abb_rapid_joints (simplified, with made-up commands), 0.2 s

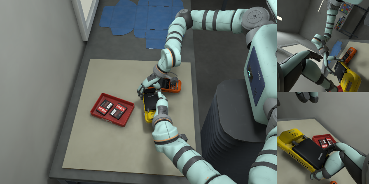R joints 71 41 -60 112 78 -95 107, 479 -13 102, -13 19 -97, 98 16 -10, 68, tips 13 1 104, 18 81 106, 3 81 105. L joints 94 81 -95 118 -7 27 64, 451 106 200, 26 -50 -82, 5 86 -51, 81, tips 12 10 103, 18 -89 104, 3 -90 105. Torso joints 242. Base. Camera 465 594 981, 7 -58 -81, -100 -7 -3
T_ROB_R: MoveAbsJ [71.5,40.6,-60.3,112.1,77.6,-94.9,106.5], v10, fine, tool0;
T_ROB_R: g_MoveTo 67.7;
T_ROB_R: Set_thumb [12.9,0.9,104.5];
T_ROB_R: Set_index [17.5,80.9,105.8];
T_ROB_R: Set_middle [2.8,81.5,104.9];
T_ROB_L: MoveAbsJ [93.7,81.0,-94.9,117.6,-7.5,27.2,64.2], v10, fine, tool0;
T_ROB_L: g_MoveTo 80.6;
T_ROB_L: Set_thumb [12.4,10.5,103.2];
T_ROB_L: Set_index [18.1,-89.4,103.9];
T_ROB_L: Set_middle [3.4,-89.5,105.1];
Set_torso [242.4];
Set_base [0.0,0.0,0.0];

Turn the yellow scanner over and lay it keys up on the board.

T_ROB_R: MoveAbsJ [70.7,43.2,-55.5,111.9,84.8,-90.0,104.0], v150, fine, tool0;
T_ROB_R: g_MoveTo 52.6;
T_ROB_R: Set_thumb [15.2,40.8,97.5];
T_ROB_R: Set_index [17.2,54.6,105.5];
T_ROB_R: Set_middle [3.2,67.1,104.2];
T_ROB_L: MoveAbsJ [88.9,85.7,-86.2,121.6,-4.6,28.5,55.4], v200, fine, tool0;
T_ROB_L: Set_thumb [13.3,9.9,103.2];
T_ROB_L: Set_index [18.2,-88.7,103.8];
T_ROB_L: Set_middle [3.7,-89.1,105.1];
Set_base [0.2,-0.1,0.0];
